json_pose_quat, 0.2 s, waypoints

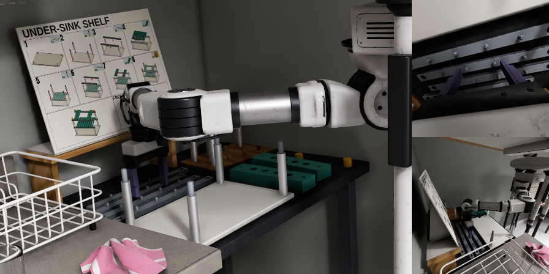R 822 60 897, 0 -1 -100, 0 100 -1, 86. Base. Camera -320 1098 1406, 65 -72 -25, -75 -65 -9
{"arm": {"position": [0.822, 0.060, 0.897], "rotation": [0.001, 0.001, 1.000, -0.003], "gripper": 0.086}, "base": [0.000, 0.000, 0.000]}

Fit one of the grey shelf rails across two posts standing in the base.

{"arm": {"position": [0.822, 0.060, 0.887], "rotation": [0.002, 0.001, 1.000, -0.002]}}
